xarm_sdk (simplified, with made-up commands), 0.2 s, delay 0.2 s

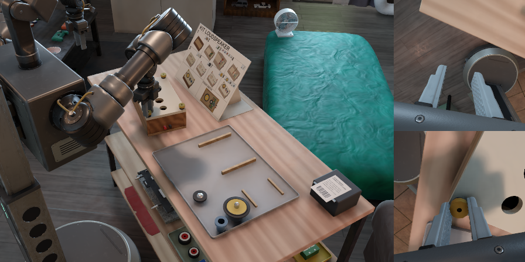R 432 -33 918, 0 0 -100, 95 31 0, 23. L 401 400 1052, 0 0 -100, -3 -100 0, 36. Base. Camera -285 -1124 1892, 51 57 -64, 75 -66 1
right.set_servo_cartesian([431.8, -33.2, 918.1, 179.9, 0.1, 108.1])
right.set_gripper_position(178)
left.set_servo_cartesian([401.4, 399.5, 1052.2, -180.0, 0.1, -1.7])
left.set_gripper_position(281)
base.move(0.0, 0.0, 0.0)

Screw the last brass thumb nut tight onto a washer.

right.set_servo_cartesian([432.0, -33.0, 918.1, 179.9, 0.1, 53.3])
right.set_gripper_position(119)
left.set_servo_cartesian([401.4, 399.4, 1052.4, -180.0, 0.1, -1.7])
